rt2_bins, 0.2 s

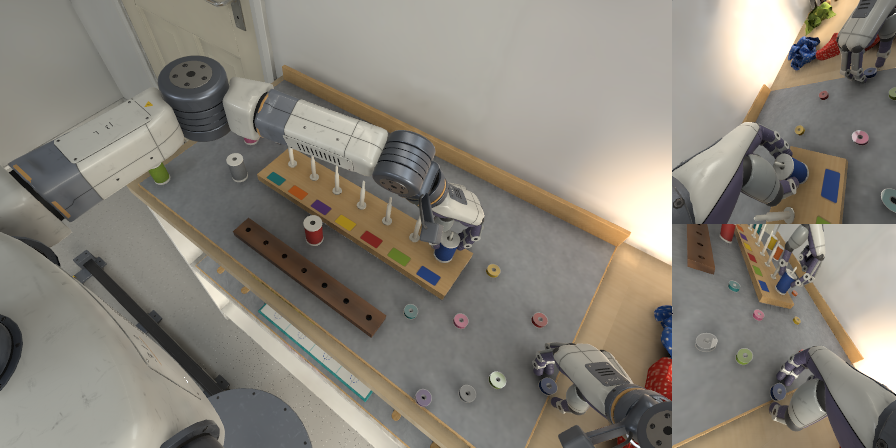R 478 -431 25, 1 0 -100, 71 70 0, 33, tips 15 23 125, 24 71 126, 6 71 126, -10 40 66, -21 39 59. L 571 -180 83, -1 0 -100, -71 71 0, 27, tips 15 -25 124, 24 -67 125, 6 -68 125, -10 -42 56, -22 -41 51. Camera 167 -262 672, 43 37 -82, 63 -78 -2

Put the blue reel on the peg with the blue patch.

0 128 128 128 128 128 128 168 128 128 128 128 128 128 128 128 128 128 128 128 128 128 128 128 128 128 128 128 128 221 127 128 128 128 128 128 128 128 128 128 127 128 128 128 128
